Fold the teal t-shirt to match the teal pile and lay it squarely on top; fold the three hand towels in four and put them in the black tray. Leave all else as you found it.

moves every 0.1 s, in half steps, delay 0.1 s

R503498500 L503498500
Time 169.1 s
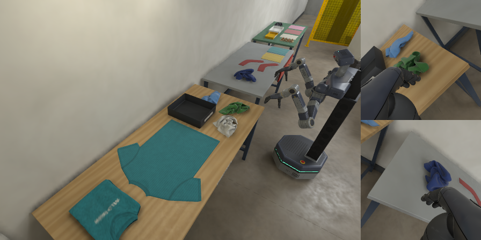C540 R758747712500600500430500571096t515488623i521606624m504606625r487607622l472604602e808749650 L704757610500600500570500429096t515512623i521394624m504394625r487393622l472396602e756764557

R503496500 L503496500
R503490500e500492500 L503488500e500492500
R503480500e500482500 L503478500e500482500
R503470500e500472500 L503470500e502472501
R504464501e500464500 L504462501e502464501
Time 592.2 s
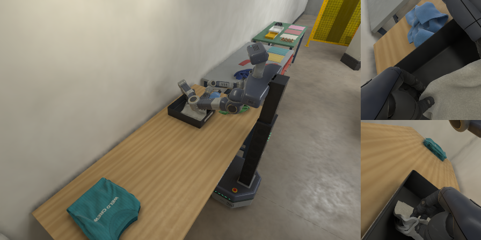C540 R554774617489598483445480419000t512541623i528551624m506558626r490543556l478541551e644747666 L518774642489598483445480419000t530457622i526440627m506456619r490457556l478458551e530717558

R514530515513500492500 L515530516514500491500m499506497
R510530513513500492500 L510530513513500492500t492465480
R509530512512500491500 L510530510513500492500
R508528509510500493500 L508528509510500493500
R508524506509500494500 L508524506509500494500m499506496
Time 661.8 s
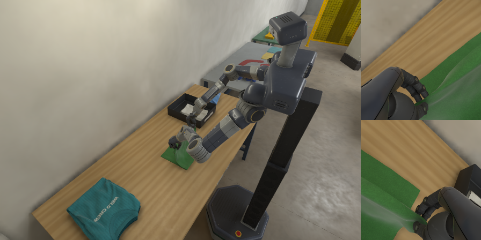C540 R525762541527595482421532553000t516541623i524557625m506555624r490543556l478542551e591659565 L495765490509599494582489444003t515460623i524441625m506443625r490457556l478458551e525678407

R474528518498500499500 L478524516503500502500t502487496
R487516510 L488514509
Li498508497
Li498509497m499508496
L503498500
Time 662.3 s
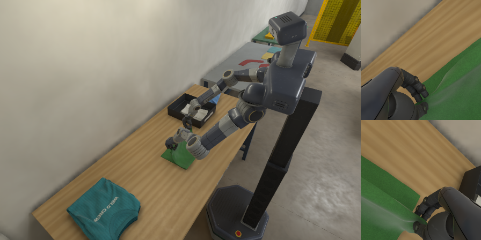C540 R519768545528594481422534552000t516541623i524556625m506555624r490543556l478542551e588665558 L489771493508600495582491444003t515460623i524440625m507442625r490457556l478458551e525680413

hold
hold
Lt502487495
hold
Re498502503 Le492502501
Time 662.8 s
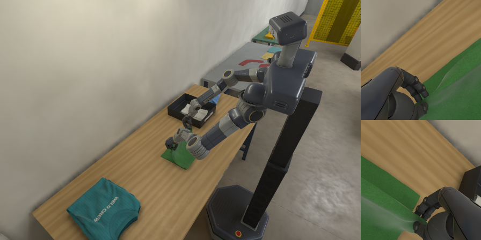C540 R519768545528594481422534552000t516541623i524557625m506555624r490543556l478542551e588665558 L489771493508600495582491444003t515460623i524440625m506442625r490457556l478458551e525680413

hold
Re500506507 L501496498e492508497
Re500508510 Le494512495
R504498501e502510511 Le494514495
Re502508511 Le491512496
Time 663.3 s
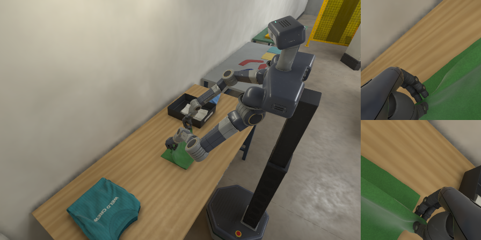C540 R520768545528594481422534553000t516541623i524557625m506555624r490543556l478542551e588666560 L489771493508600496582491444003t515460623i524440625m506442625r490457556l478458551e524682411

Re502510511 Le491514496
Re502512511 Le491518496
R503496500e503514512 Le489518494
Re503516512 Le489520494
Re503516512 Le489520494
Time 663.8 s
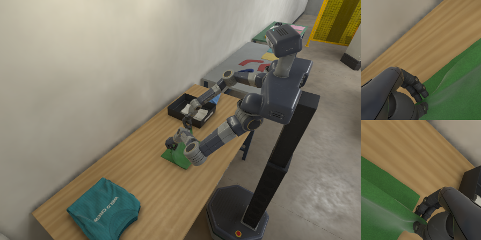C540 R519768545528594481422533553000t516541623i524557625m506555624r490543556l478542551e589668564 L489771493508600495582491444003t515460623i524440625m506442625r490457556l478458551e522687409

Re502516511 Le489520494
Re502516511 Le489522494
Re503518512 Le491522496
Re504518511 Le491520496
Re504518508 Le490520497
